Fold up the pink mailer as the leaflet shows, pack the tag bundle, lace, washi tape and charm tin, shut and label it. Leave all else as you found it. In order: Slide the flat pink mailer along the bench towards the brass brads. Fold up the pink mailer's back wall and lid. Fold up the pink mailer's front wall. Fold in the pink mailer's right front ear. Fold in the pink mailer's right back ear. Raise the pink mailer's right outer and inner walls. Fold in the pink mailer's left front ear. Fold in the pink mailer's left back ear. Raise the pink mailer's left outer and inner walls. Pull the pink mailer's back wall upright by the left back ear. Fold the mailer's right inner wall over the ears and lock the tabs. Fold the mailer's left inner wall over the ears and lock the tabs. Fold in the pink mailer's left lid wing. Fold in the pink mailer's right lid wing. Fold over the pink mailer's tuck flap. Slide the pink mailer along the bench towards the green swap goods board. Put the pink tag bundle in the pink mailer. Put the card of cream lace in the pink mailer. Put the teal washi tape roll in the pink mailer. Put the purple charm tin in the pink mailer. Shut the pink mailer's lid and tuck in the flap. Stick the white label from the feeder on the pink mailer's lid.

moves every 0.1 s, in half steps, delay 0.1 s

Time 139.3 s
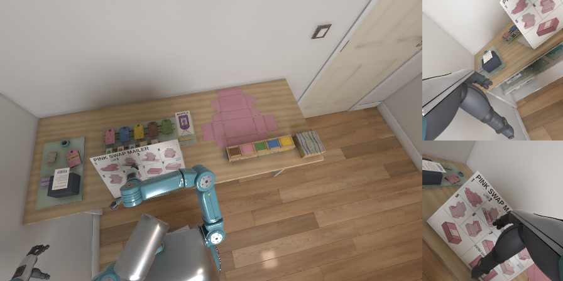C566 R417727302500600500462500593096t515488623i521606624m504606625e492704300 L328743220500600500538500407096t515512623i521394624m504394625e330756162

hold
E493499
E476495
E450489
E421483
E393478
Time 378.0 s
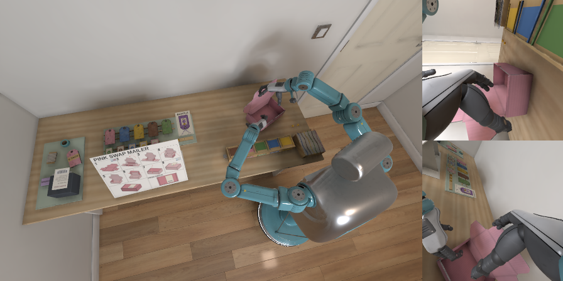C566 R583715411500600500417500555096t515488623i522604625m504607625e666695375 L571758401486570570409519463087t515504624i521401625m504403625e527740296

R539464485 L478498507486482471500
R545476482498502499500 L477498509486482471500
R549490477 L477498509484484470500
R550504476500502500500 L478500507484484470500
R550512476 L477498509486482471500
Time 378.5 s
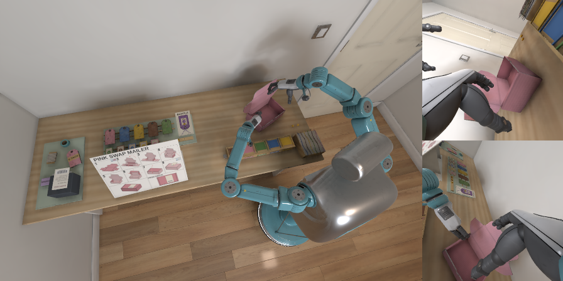C566 R594707407500600500417500556096t515488623i522604625m504607625e678690380 L566758402496581558424535446086t515504624i521403626m504403625e527741296

R549520477 L477498509486482471500
R547524476498502499500 L477498509486482471500e499490504
R546528478 L478500507486482471500e499492502
R542526480 L478498507486484474500
R525518488 L488500504491490484500
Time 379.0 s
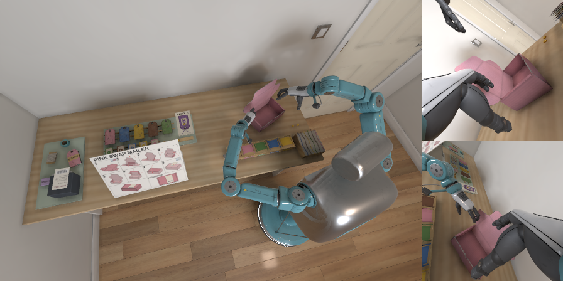C566 R606712400500600500418500557096t515488623i522604625m504607625e694691388 L560757404511588547445545429086t515504624i521403626m504403625e527740297

hold
hold
hold
R500500500
hold
hold
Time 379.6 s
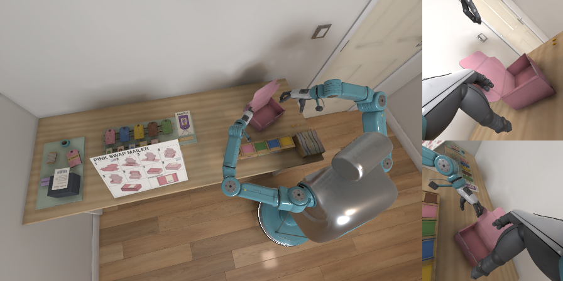C566 R610714399500600500418500557096t515488623i522604625m504607625e698692389 L559757404515589544451545425086t515504624i521403626m504403625e527740297

R500498500 L499498497
L501498496
hold
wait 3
R518514491 L491500503493492488500
R535528483 L481498507488486475500
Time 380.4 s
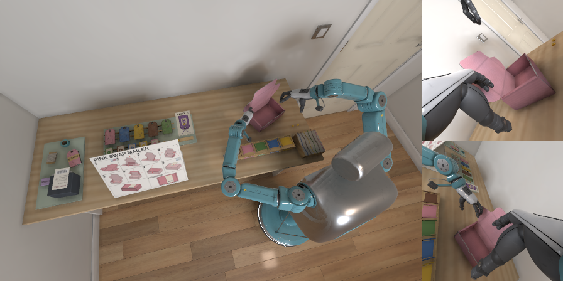C566 R610714399500600500418500557096t515488623i522604625m504607625e698692389 L559757404514589544451545425086t515504624i521403626m504403625e527740297

R541538482500502500500 L479498510486482471500
R540540483 L479500510486482471500
R539540485499502497500 L477500509486482471500
R538542487 L477498509486482471500
R533546491498502499500 L479498513486482471500
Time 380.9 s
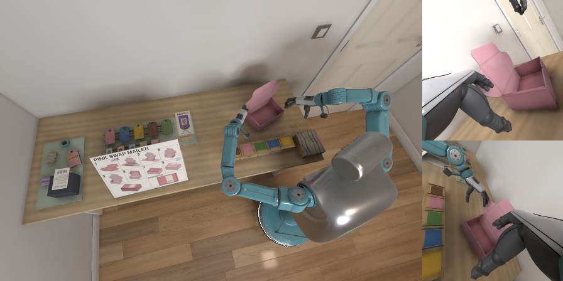C566 R619723394501600500419500558096t515488623i522604625m504607625e709695392 L554757406530588537474544414086t515504624i521403626m504403625e527740298

R528550497 L481498514484482470500
R522552503 L481500514484482470500
R514554507e521524509 L483500515486482471500
R506554513500502500500e512520508 L485500519486482471500
R498554521 L486498522486482471500
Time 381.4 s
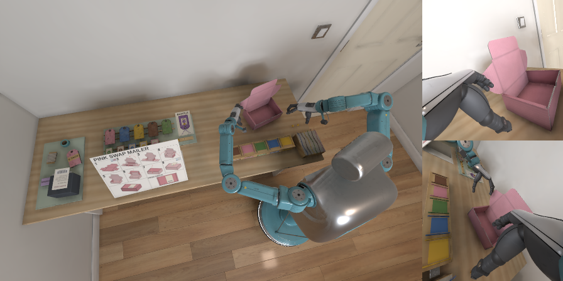C566 R626736394501600500419501559096t515488623i522604625m504607625e716702395 L550756409548582531500535406086t515504624i521403626m504403625e528740301

R491550528 L488498526486482471500
R484548531 L494500530486482471500
R479546532 L498500535486482471500
R478544533500502500500 L501498539487482472500
R478542533 L502498537489486476500
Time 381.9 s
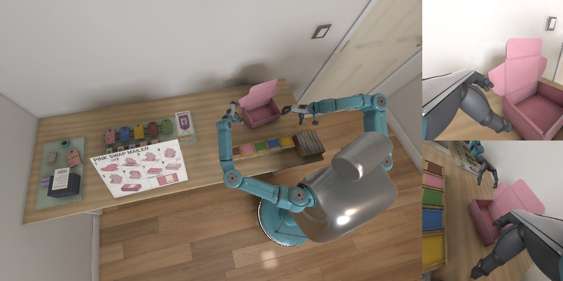C566 R624749401501600499420501559096t515488623i522604625m504607625e715709398 L548756416564571529523519404086t515504624i521403626m504403625e531740308

R476542532 L503498528491488482500
R476542532 L502500516
R478542533 L499500504498498496500
R480544530500500500500e479516503 L499500502
R482544527e482518502 L500500500500500500500
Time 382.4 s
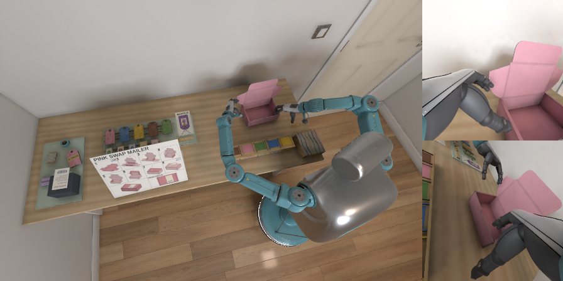C566 R617760409501600499420501560096t515488623i522604625m504607625e710716399 L549755422571564530532509406086t515504624i521403626m504403625e533740314

R487546516e486522503
R496548507
R499550502
R499550502
R500550500
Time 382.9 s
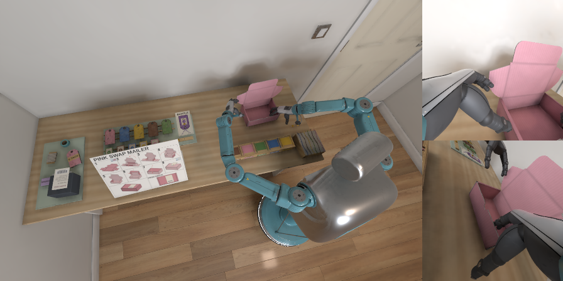C566 R615773413501600499420502560096t515488623i522604625m504607625e707721400 L549755422571564530532509406086t515504624i521403626m504403625e533740314

R500546500
R501536498
R501526498
R500518500i499502499
R500522500
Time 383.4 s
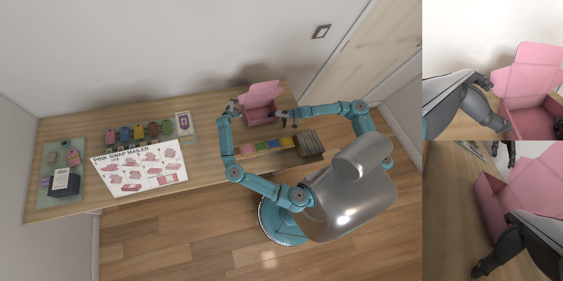C566 R615782413501600500420501560096t515488623i521604625m504606625e707727400 L549755422571564530532509406086t515504624i521403626m504403625e533740314

R503526499
R503528499i500504499m501501501
hold
Ri501504499m501502502
hold
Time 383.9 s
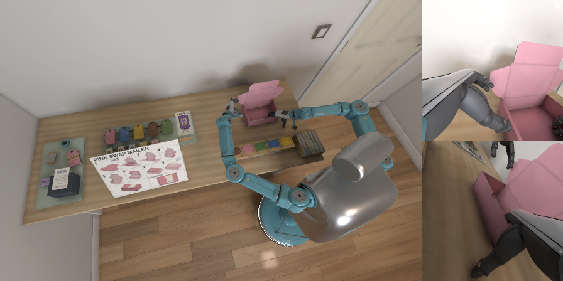C566 R614783414498600502420497560096t515488623i520606624m504605624e708729400 L549755422571564530532509406086t515504624i521403626m504403625e533740314

Rm501503502
Ri501500500m501503502
Rm501504502
hold
Ri500501500m500505502 L497502505
L496502507
Ri499500500
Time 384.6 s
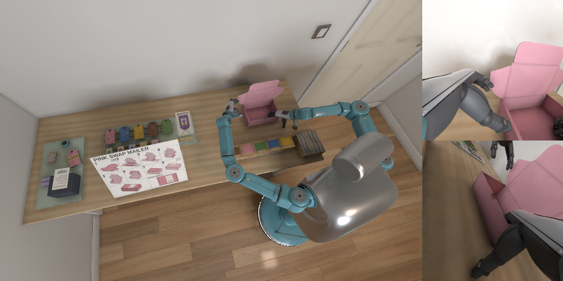C566 R614783414497600503420496560096t515488623i522607624m504605626e708729401 L549755422571564530532509406086t515504624i521403626m504403625e533740314

Ri500499500m500506500
hold
hold
Rm501507500
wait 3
Ri500499500m501507500
hold
Rm500508500
hold
Ri500501500
hold
Ri500499501
Ri500499500m501509499
hold
hold
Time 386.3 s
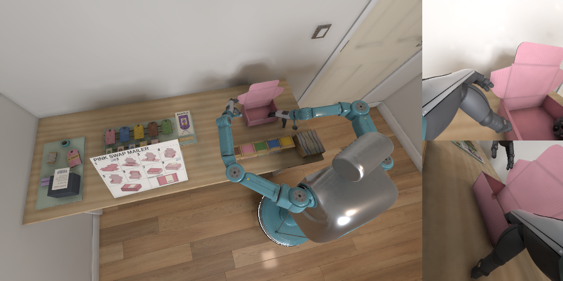C566 R614783414497600503420496560096t515488623i521605624m504608625e708729401 L549755422571564530532509406086t515504624i521403626m504403625e533740315

hold
Ri500498501m500500501
Ri499496502m500497502
Ri499494502m500494503 Li500499499
Rt500501500m500492503
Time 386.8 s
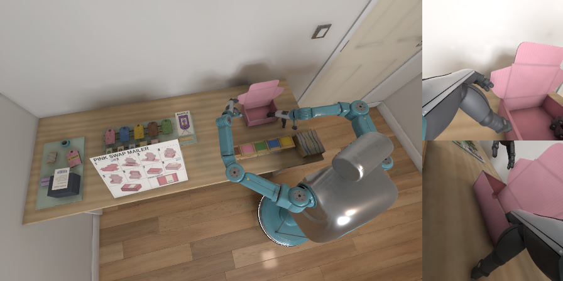C566 R614783414498600502420497560096t515487623i521604625m504616623e708729401 L549755422571564530532509406086t515504624i521403626m504403625e533740315

R504522498i500495501m500491503 Li500499500
Ri500495501m500489503
Rt500501500m500488503
Ri500494501m500486503
Rt500502500i500493501m500485503
Rt500502501i500492502m500484503
Rt500503501i500490503m500483503
Rt500503501i500489503m500482503
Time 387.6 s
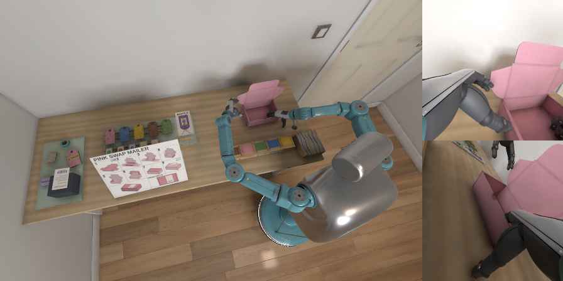C566 R614783414497600502420496560096t515488623i520601625m504612624e708729401 L549755422571564530532509406086t515504624i521403626m504403625e533740315

Rt500504501i501491502m500482503
hold
Ri501494501m500485502
hold
Rt501501499m500487502
Ri500496501
Rt500499500m500489503
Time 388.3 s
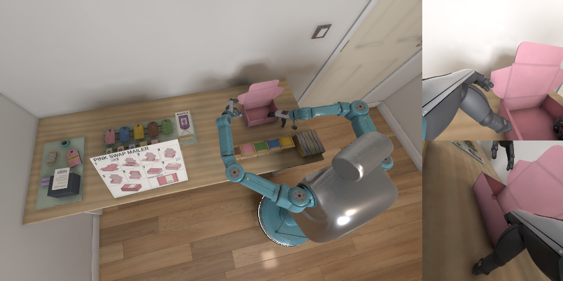C566 R614783414497600502420496560092t516493623i521596627m504603625e708729401 L549755422571564530532509406086t515504624i521403626m504403625e533740315

Rt499497501m500491503
Rt499496500i500498500m500492503
Rt500497500m500493503
Rt500498499i501500499m499494502
Ri501500500m499495502
Ri500501500m499495502
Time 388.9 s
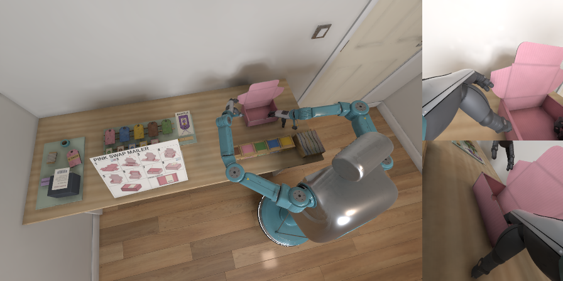C566 R614783414497600503420496560096t515488623i521595627m505603626e708729401 L549755422571564530532509406086t515504624i521403626m504403625e533740315

R503520499m499496502 L491502499
R499512502m499497502 L483502493
R498502503e484486499 L476502489
R498488503i500504499m500499501 L476502489e495494489
R499458504i500508498m500501500 L476502489
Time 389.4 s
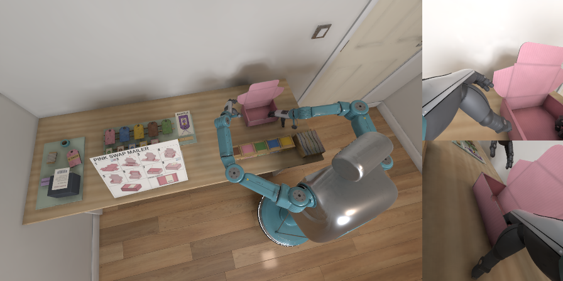C566 R613782414499600501420498560095t515488623i521596627m504601627e707727400 L546755421571564530532509406086t515504624i521403626m504403625e533740314

R498424503i500509498m500503499 L478500490
R494410506m500505498 L488500492
R486418514 L495502497
R467448536
R450482558
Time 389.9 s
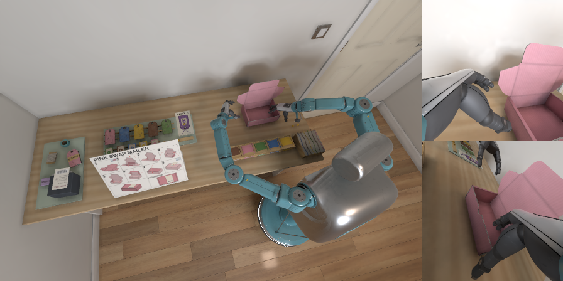C566 R612765416501600499420501560096t515488622i521606624m504605626e704719399 L542755419571564530532509406086t515504624i521403626m504403625e532739312

R441508567e428508488
R443520563
R461540544
R482566519
R497580505
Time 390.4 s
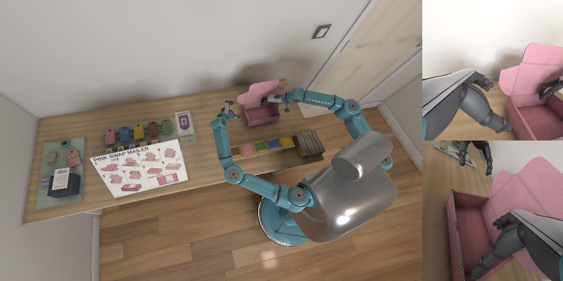C566 R599766430501600498420502560096t515488623i521605624m504606625e688721397 L542755419571564530532509406086t515504624i521403626m504403625e532739312

R500580500
R500558500
R500534500
R500516500
R500514500m500501500
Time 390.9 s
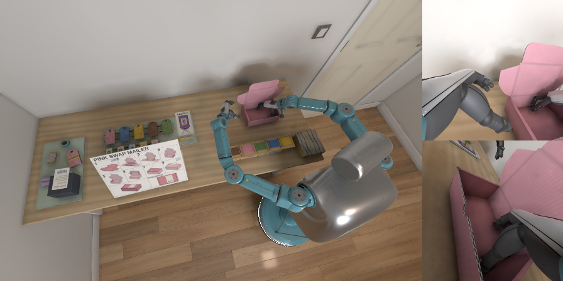C566 R599782430501600499420501560096t515488623i521605624m504606625e688730397 L542755419571564530532509406086t515504624i521403626m504403625e532739312

R502514501
hold
Rm501502501
hold
hold
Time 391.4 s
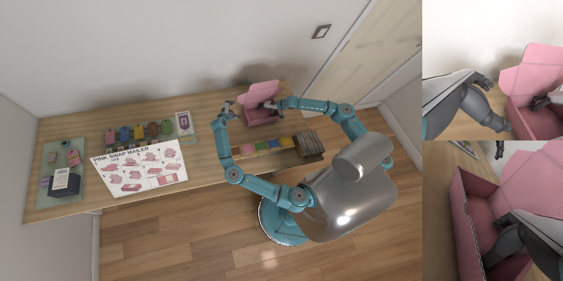C566 R599783431499600501420499560096t515488623i521605624m504605625e689730397 L542755418571564530532509406086t515504624i521403626m504403625e532739312

R513514484496502495500e511492502
R528516468
R537514455
R540512447m501493502
R542512444496502495500m501492502
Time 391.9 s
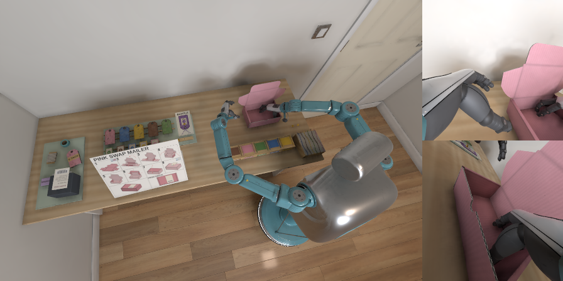C566 R603783424499600501421499561096t515489623i521606624m504613624e694729399 L542755418571564530532509406086t515504624i521403626m504403625e532739312

R542512444t501498500m501490502
R537512452t501497499m501489502
R530512462495502497500m501489502e522494503
Rm501489503
R506514494t500497499m501489502
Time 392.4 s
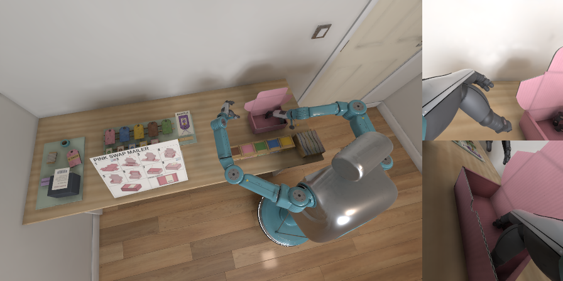C566 R612783413499600501422499562096t515489623i521605624m504609624e704727400 L542755418571564530532509406086t515504624i521403626m504403625e532739312

R502520501t500497499m500490502
R503528499m500491502
Rt500499500
R506528499
hold
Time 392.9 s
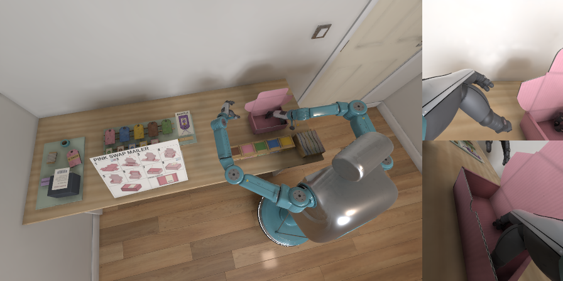C566 R611783413498600502422497562096t515486622i521605624m504605625e704727400 L542755418571564530532509406086t515504624i521403626m504403625e532739312

Rt500501500m500494502
Rm500495503
Rt500502501
hold
Rt500503501m500496502
Rt500503501
Rt500504501 L500502507
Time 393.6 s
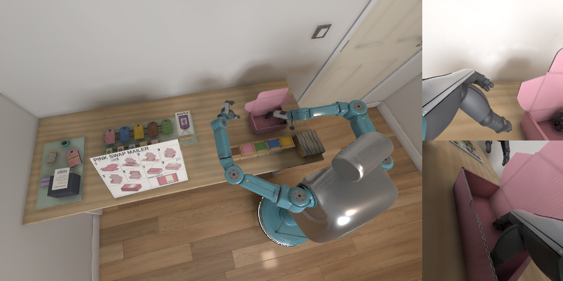C566 R611783413497600502422496562096t515487623i521605624m504605625e704727400 L542755418571564530532509406086t515504624i521403626m504403625e532739312

L508500527
Rt500504501m499497502 L514500550500502500500
Rt500504501 L513502564
Rt500505501 L503504567500502500500
L501504568
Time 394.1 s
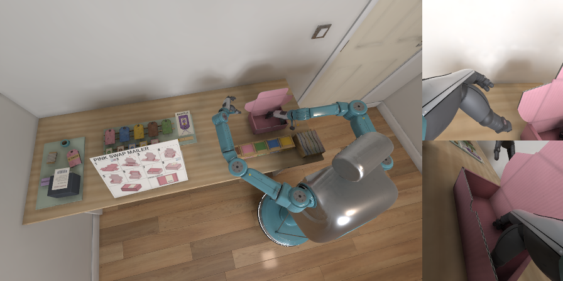C566 R611783413498600502422497562096t515488623i521605624m504605625e704727400 L544754428571564530531509405086t515504624i521403626m504403625e537738321

Rm500497502 L517508557
Rt501505502 L535510545
Rt501506502 L540512527
Rm500498502 L540512512
L527510503
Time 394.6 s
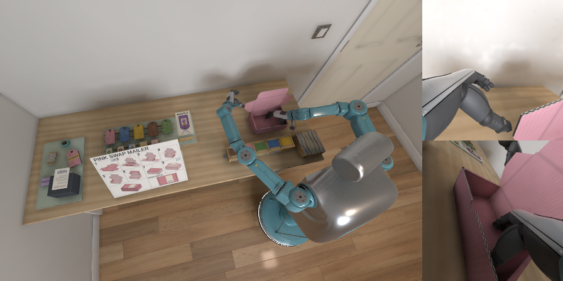C566 R611783413498600502422497562096t515489623i521605624m504606625e704727400 L552756439571564529531509405086t515504624i521403626m504403625e549736336

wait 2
Rt500505501
Rm499498501
Rt500505500
Rt500504500
Rt501503500
Rt501503501 L498504503
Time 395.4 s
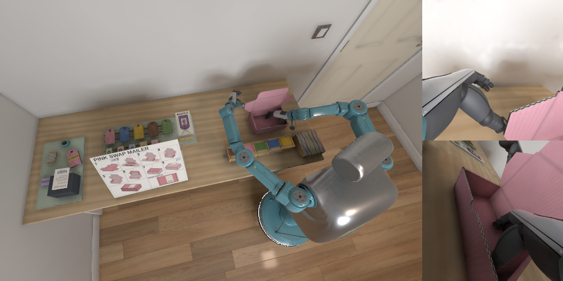C566 R611783413498600502422497562096t515490623i521605624m504606625e704727400 L554756439571564530531509405086t515504624i521403626m504403625e547738333

Rt501502500
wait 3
Rm500498502
hold
L501504496t500493500i500504500m500506500
L503504481e471502468
L504504464i500504500
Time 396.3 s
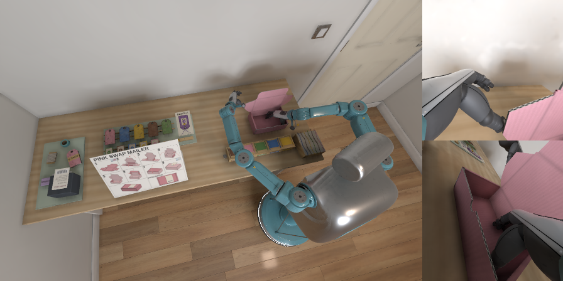C566 R611783413498600502421497562096t516490622i521605624m504606625e704727400 L555756438571564529531509405080t516500624i521405626m504406625e546738333

L508504455t499494500i500504500m500505500
L511506455t500494500i500504500m500505500
Rm500499502 L512508460t500495500i500504500m500505500
L518508466t500496500i500504500m500505500
L523508469t500496500i500504500m500505500
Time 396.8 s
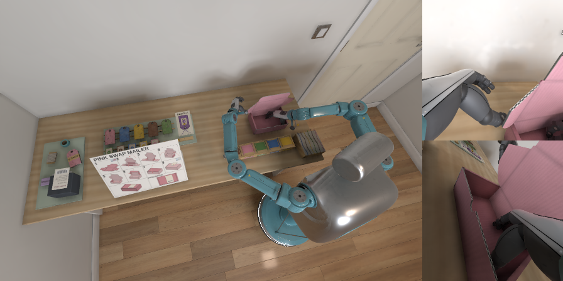C566 R611783413498600502422497562096t516490622i521605624m504606625e704727400 L558757427571564530531509405062t516489624i521411626m504413625e536740319

L527504474t500497500i500504500m500505500
L531496479t500497500i500504500m500505500
L534490489t500498500i500504500m500505500
L536484497t501499501i500504500m500505501
Rm500500501 L536482507t502499501i500505500m500505500e500480507
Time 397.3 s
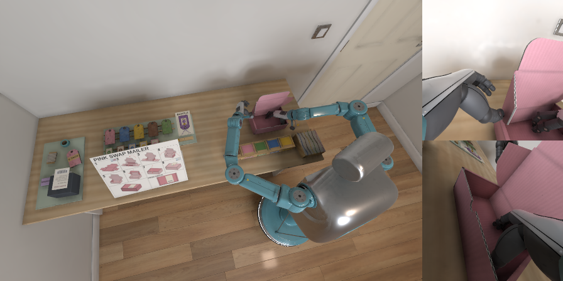C566 R611783413498600502422497562096t515490622i521605624m504606626e704727400 L565756421571564530531509405046t513479624i521417626m504421625e532739312

L532482514t502499501i500505500m500505500
L528484519t503497500i500505500m500506500
Rm499500501 L526488519t503496500i500505500m500505500
L522494517t503496500i500505500m500505500
L518498517t502496500i500506500m500505500
